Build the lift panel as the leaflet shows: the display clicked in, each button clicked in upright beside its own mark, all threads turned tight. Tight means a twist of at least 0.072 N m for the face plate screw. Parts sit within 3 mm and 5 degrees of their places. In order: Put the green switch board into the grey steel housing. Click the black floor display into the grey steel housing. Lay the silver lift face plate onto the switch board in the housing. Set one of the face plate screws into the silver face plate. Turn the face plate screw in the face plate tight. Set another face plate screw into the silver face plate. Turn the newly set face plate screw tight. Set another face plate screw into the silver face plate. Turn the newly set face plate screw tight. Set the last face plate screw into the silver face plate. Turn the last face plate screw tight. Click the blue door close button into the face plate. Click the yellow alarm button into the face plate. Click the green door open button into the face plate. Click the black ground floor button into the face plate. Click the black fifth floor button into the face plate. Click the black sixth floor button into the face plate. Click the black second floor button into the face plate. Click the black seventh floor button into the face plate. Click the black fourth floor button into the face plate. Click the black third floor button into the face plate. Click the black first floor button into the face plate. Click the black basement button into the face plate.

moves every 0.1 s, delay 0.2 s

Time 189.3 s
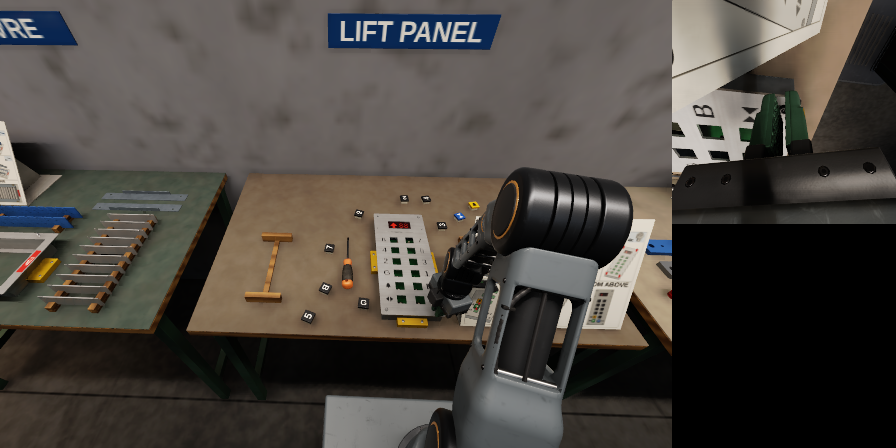C546 R573684341500600500521500402007e561559303

hold
hold
R500501501500519500500
R500501501500537500500
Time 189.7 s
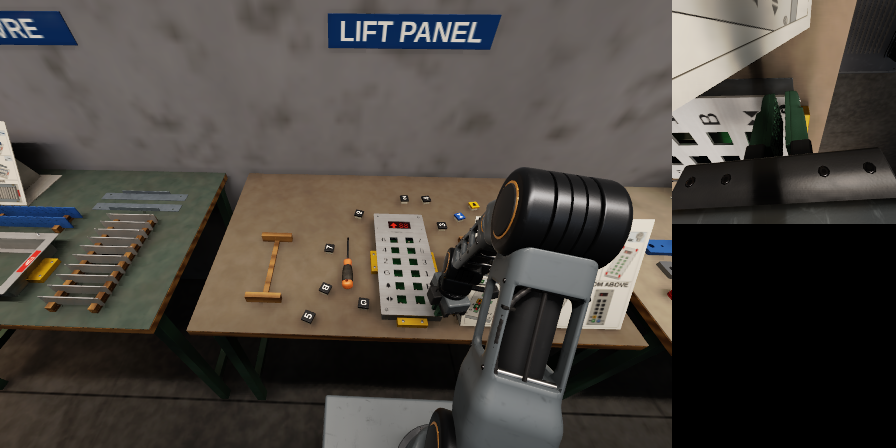C546 R573684341500600500512500401007e561559303

R499501501501544500500
R499501501501542500510
R500501501500530500508
R500501501500515500500
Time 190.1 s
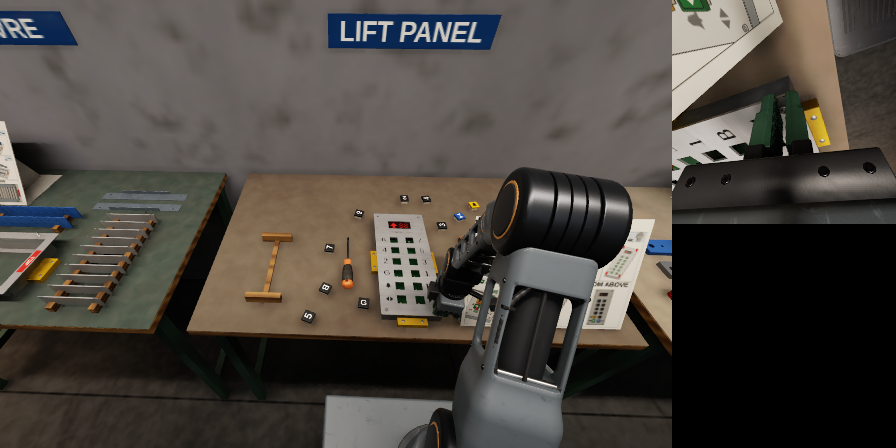C546 R573684341500600500461500408008e561559303

R500501501501506500500
hold
hold
hold
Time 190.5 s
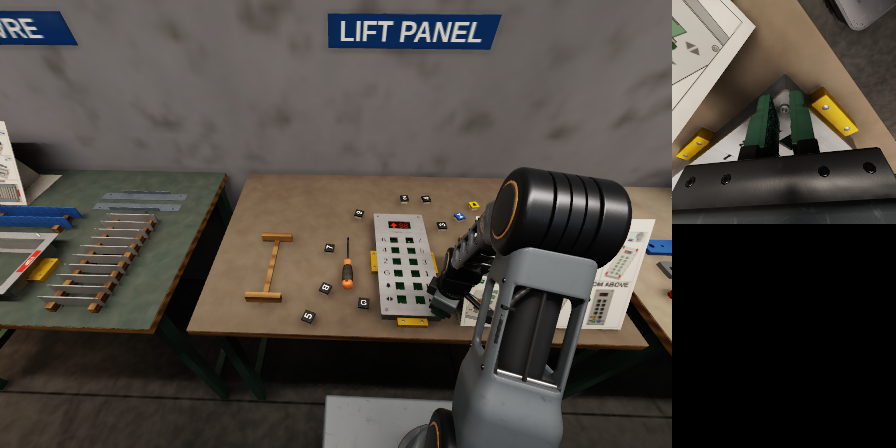C546 R573684342500600500442500419016e561559303

hold
R500491499
R498482499
R489480500
R478485501499501500508
